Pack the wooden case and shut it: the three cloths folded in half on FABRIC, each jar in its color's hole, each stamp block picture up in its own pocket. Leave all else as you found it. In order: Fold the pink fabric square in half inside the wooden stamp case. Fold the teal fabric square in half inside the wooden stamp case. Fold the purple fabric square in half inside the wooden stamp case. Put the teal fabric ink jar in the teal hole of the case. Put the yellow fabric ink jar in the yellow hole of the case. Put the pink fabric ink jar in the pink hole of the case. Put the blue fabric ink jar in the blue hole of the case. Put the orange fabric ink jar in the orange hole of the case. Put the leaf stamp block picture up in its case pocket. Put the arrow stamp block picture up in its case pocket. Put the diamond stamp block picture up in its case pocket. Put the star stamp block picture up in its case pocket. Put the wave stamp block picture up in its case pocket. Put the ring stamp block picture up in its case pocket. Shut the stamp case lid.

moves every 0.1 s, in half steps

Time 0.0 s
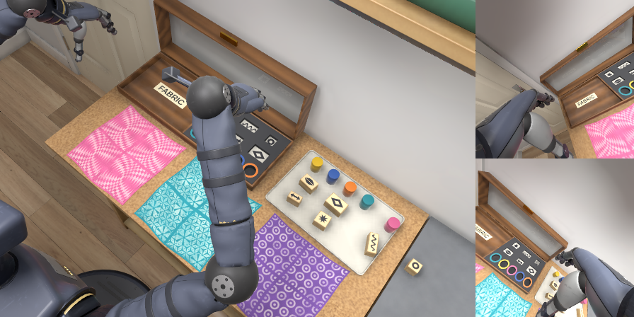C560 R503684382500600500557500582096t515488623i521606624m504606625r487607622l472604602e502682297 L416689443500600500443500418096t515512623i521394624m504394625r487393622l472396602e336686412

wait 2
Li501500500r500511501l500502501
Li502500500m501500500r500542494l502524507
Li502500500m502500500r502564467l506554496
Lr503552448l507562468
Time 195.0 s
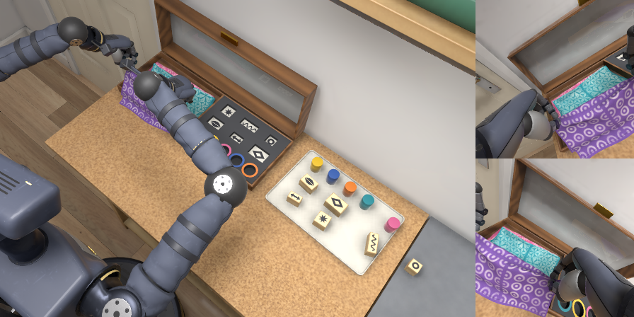C560 R462740438490599508564500577000t516540623i517555624m507545563r490543556l478542551e499703350 L424740470510599491436499423000t516454622i516440624m507455562r490457556l478458551e330715431

R526516528 L525516529
R523518527500500500500 L523516527
R522518526 L522518526500500500500
R519518525 L519518525500500503500
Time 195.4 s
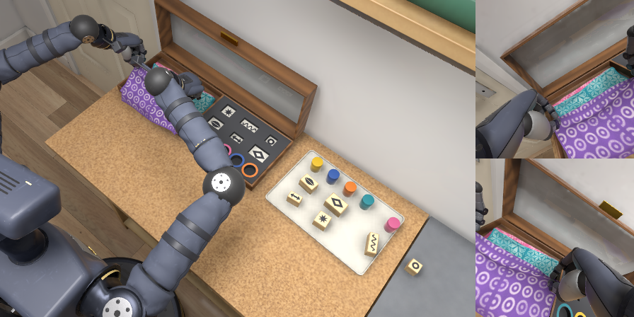C560 R467744444490599508564501577000t516540623i517555624m507545563r490543556l478542551e498706352 L429744476510599491436499423000t516454622i516440624m507455562r490457556l478458551e336716433

R520520523497500500500 L520520523
R519520521 L519520521498500501500
R517520519498498501500 L517520519498500501500
R515520519498498501500 L516518518
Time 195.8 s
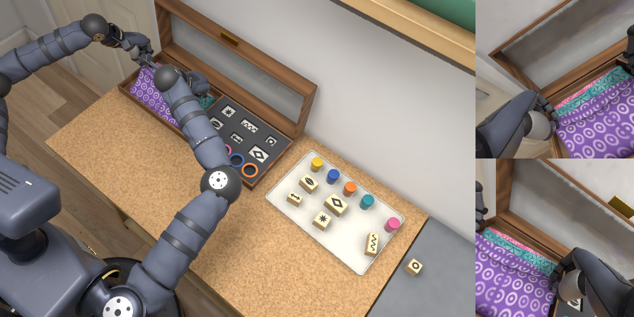C560 R471748449490599506564502577000t516540623i517555624m507545563r490543556l478542551e496709354 L433748481509599489436497423000t516454622i516440624m507455562r490457556l478458551e342717434

R516520518498500501500 L516520518500500503500
R517520519498500501500 L517520519
R517520519498500501500 L516520521500500503500e528498504
R516522521498500501500 L517520519500502503500
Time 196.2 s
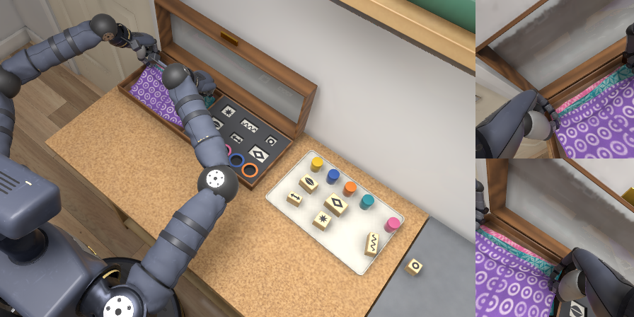C560 R474752453489599504564504577000t516540623i517555624m507545563r490543556l478542551e494712357 L436752485507599489436496423000t516454622i516440624m507455562r490457556l478458551e347718435

R516520518498500501500 L516518518498500501500
R515518516498500501500 L515518516498500501500
R514516515498500501500 L512516516
R510514513 L510512513
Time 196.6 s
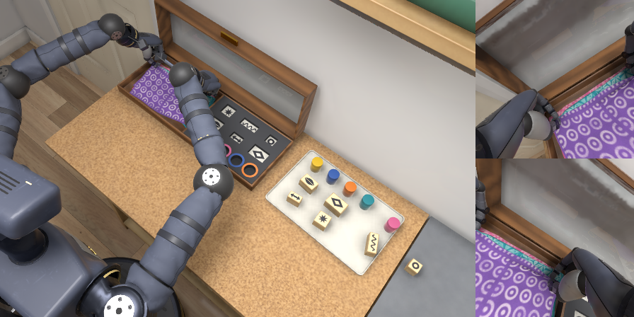C560 R477757457487599502563506577000t516540623i517555624m507545563r490543556l478542551e491715359 L439757489505599487436494424000t516454622i516440624m507455562r490457556l478458551e353719436

R509508508 L506508508498500501500
R504504505499500498500 L505504504
hold
hold
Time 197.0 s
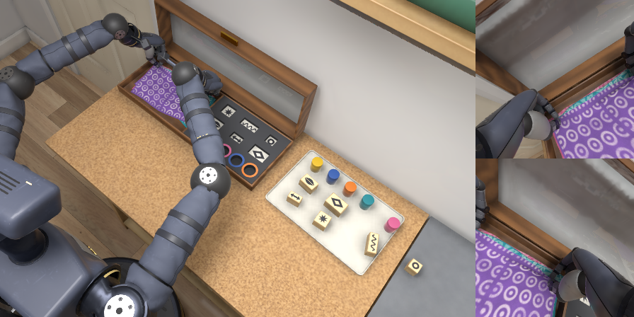C560 R479758458488599501563507577000t516540623i517555624m507545563r490543556l478542551e490715360 L441758490505599486436493424000t516454622i516440624m507455562r490457556l478458551e355720436

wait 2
Li501507498
Rt500503499i500497499m500500502r500499502l500499501 Lt500501500i500503499m500500502r500500502l500501501
Rt500492501i499507501m499499507r500498506l501499503 Lt500513502i500496501m499501507r500501503l501501502
Rt499484502i498514502r500497507l501498507 Lt499522503i499490502m499501510r500502508l501502507
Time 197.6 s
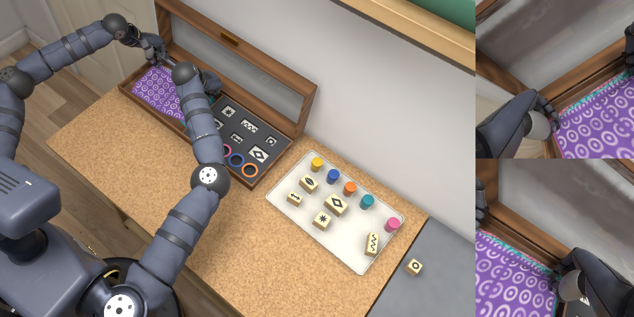C560 R479758458488599502563507577000t516539623i517556624m507544565r490541558l478541552e490715360 L440758490505599487436493424000t516457622i516440624m507456565r490458558l478459552e355720436

Rt499483502i498515502m500499509r500499507l500498505 Lt499520502r500501505
Rt500489501l500499502 Lm500500505
Rt500496500i499503500r500501503l500500502 Lt500505500r500500502l500501502
Rr500500502 Lm500500502l500500502
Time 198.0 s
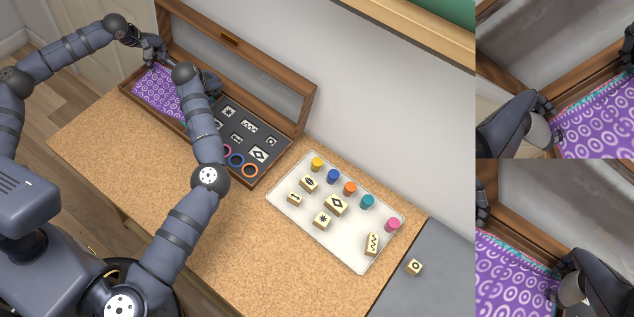C560 R479758458488599502564506577018t515523624i515571626m507543574r490540565l478539557e490715360 L440758490505599487436493424018t515476624i515430626m506457573r490459563l479461558e355720436

Rl501499502 Lr500500502
Rl500500501 Lr500500502
Rl500500501 Ll501500500
Rl500500501
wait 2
R500490500 L500492500502500499500
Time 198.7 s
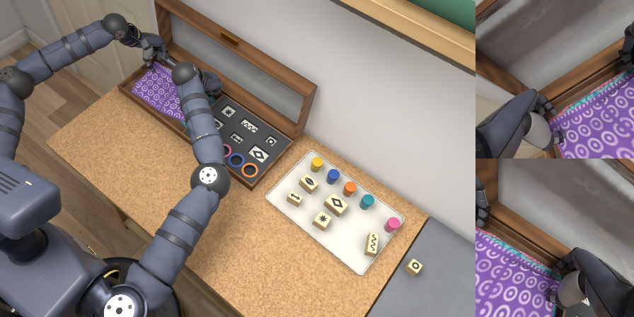C560 R479758458488599502564507577018t515523624i515570626m507543574r490540566l478539560e490715360 L440758490505599487436493424019t515477624i515430626m506457574r490459566l479461560e355720436

R500482500502500499500 L500482500503500498500
R499472498503500498500 L499472498503500498500
R498466497503500498500 L499466496505500496500
R496458491505500496500 L496460491505500496500
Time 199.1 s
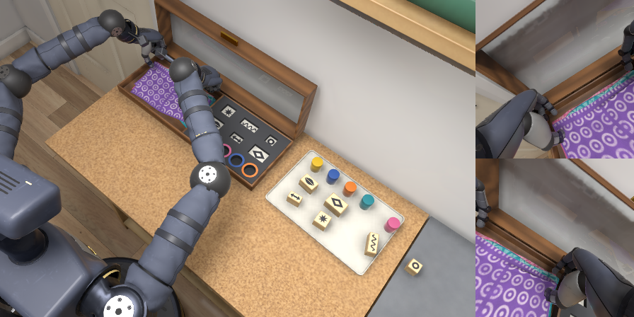C560 R479753458489599503564504577018t515523624i515570626m507543574r490540566l478539560e490713359 L440753490507599489436496424019t515477624i515430626m506457574r490459566l479461560e354718436

R491454484505500496500 L487454487504500495500
R489452476503500498500 L480450477
R491456469503500498500 L474448469502498496500e460476493
R494464462 L465452461502500499500
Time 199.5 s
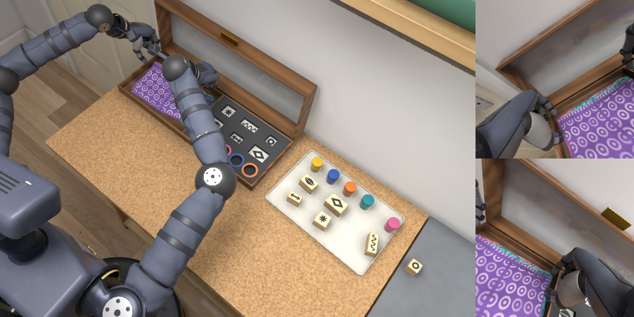C560 R477743454492599506564500577018t515523624i515570626m507543574r490540566l478539560e493707356 L437743486510599492436500423019t515477624i515430626m506457574r490459566l479461560e347714435

R497472457 L458456454501500502500
R496476455 L455458451502500503500
R497476457497500500500 L456458453502500503500
R497478460 L460462455
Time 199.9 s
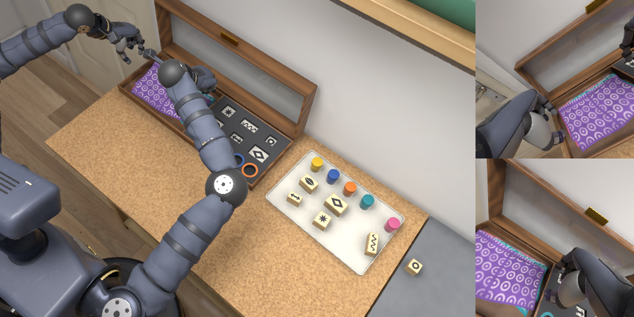C560 R476737443492600506564500577018t515523624i515570626m507543574r490540566l478539560e499703350 L426732475509599494436501423019t515477624i515430626m506457574r490459566l479461560e336711432

R498480464 L464466459500500503500
R498484471 L470472467501500504500
R499488476499500498500 L478476474
R499490483 L484484482
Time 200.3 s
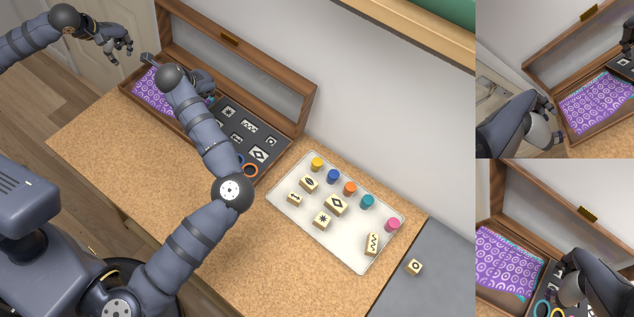C560 R476734437493600506564500577018t515523624i515570626m507543574r490540566l478539560e503701346 L421727468507600495436500423019t515477624i515430626m506457574r490459566l479461560e331710430

R499492488 L487490487
hold
L499498498
Le498492497
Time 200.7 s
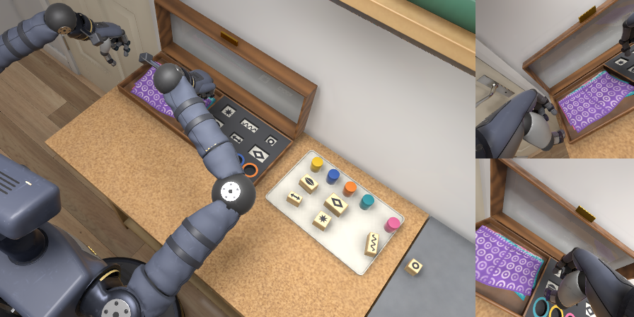C560 R476733436493600506564500577018t515523624i515570626m507543574r490540566l478539560e503700345 L419726467507600495436500423019t515477624i515430626m506457574r490459566l479461560e329710430

hold
hold
hold
Rt500496501i501505501m499500505
Rt500486502i502516502m499504521
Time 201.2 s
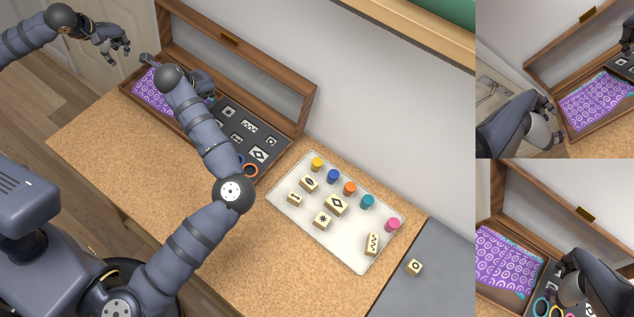C560 R476733436493600506564500577019t515522624i515571626m507543575r490540566l478539560e503700345 L419726467507600494436500423019t515477624i515430626m506457574r490459566l479461560e329708429

Rt500474501i504527501m497525543
Rt500470498i507528497m499549545
Rt500478496i506520496m499557528
Rt500489497i505510498m503537508
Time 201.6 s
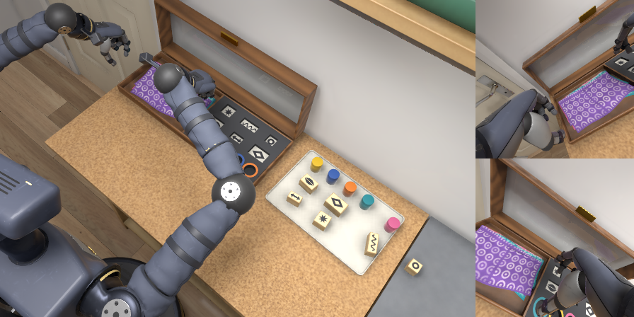C560 R476733436493600506564500577087t515492624i521602625m504587625r490540566l478539560e503700345 L419726467507600494436500423019t515477624i515430626m506457574r490459566l479461560e329708429

Rm502520500
hold
Rt500499500
hold
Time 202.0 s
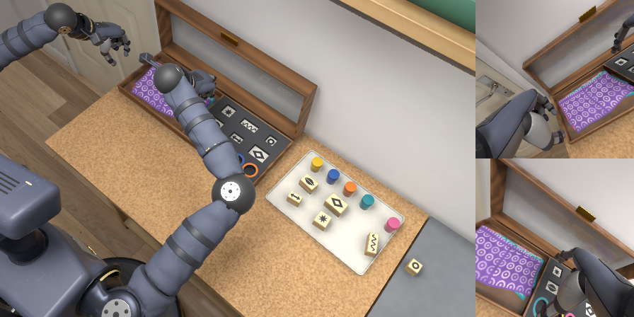C560 R476733436493600506564500577096t515488623i524606624m506606625r490540566l478539560e503700345 L419726467507600494436500423019t515477624i515430626m506457574r490459566l479461560e329708429

hold
hold
R510500493t500503501i500495501m500497500
R521500484t500511501i500486501m500489500
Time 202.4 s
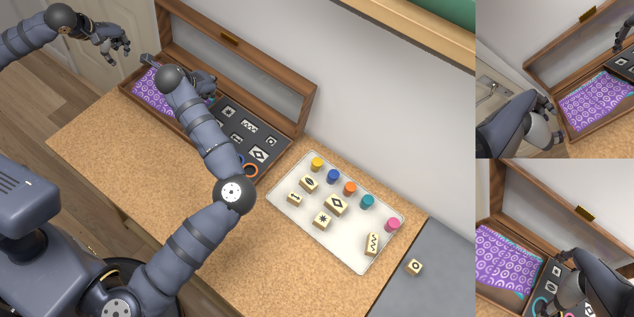C560 R476733436493600506564500577096t515488623i524604625m506606625r490540566l478539560e504700345 L419726467507600494436500423019t515477624i515430626m506457574r490459566l479461560e329708429

R535502473499502498500t500511501i500486501m500488500
R548502464t500512500i500488500m500488500
R562502453499504498500t500511500i500489500m500488500
R573502447497504500500t500513500i500489500m500488500
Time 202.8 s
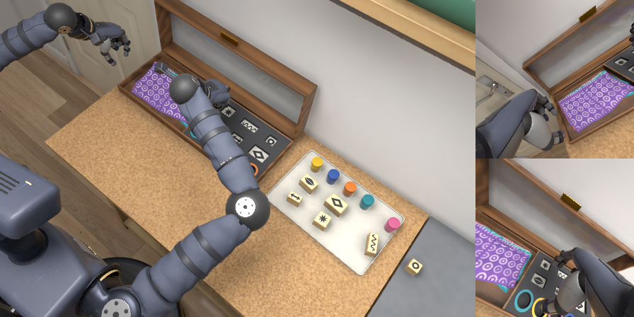C560 R486734429494600505565500576071t515503624i524587626m506591625r490540566l478539560e511701337 L419726467507600494436500423019t515477624i515430626m506457574r490459566l479461560e329708429

R579502442496502498500t500512500i500495500m500488500
R582502440498502497500t500505500i500495500m500495500
R583504437498504497500t500503500m500496500
R583504437496504498500i500498500m500499500
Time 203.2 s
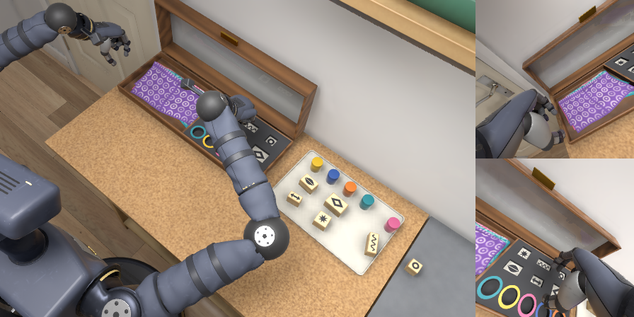C560 R506734414496600503567500574051t515513624i524579626m506580625r490540566l478539560e520703323 L419726467507600494436500423019t515477624i515430626m506457574r490459566l479461560e329708429

R582504440496504498500t500507499i500497499m500496499r500500498l501500499
R582502440498504497500t500501500i500499500m500499500r499500500l501500500
R584504441498504497500t500506500i500497500m500496500r500500499l500500499
R585506440t500498500i500501500m500501500r500500501l500500501
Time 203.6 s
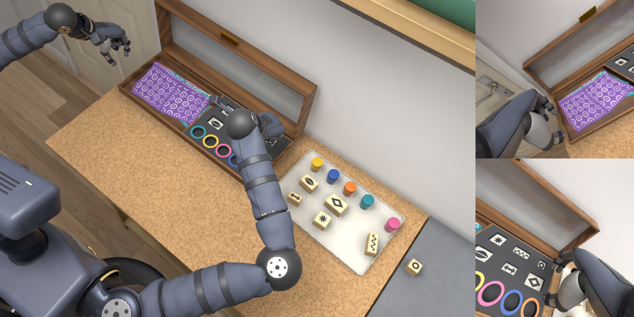C560 R521735403498600502569500572046t515516624i524577625m506578625r490540565l479539559e526707308 L419726467507600494436500423019t515477624i515430626m506457574r490459566l479461560e329708429

R588506443498504497500t500499500
R587508446498504497500i500502500
R588510450497504500500
R589512452499504498500e506514452
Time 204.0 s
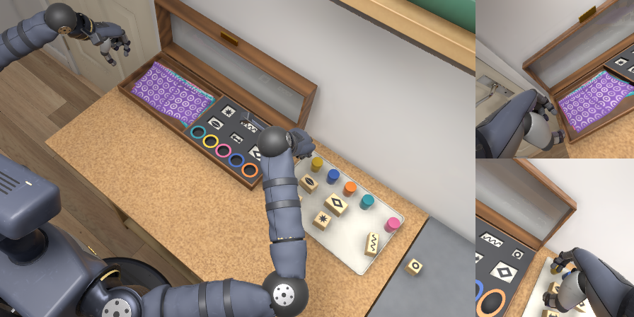C560 R540737392499600500571500571048t515516624i524578625m506579625r490540566l479539560e529711296 L419726467507600494436500423019t515477624i515430626m506457574r490459566l479461560e329708429

R593514454499504498500e504510459
R593514457499504498500
R594518461500504500500
R595518463500504500500
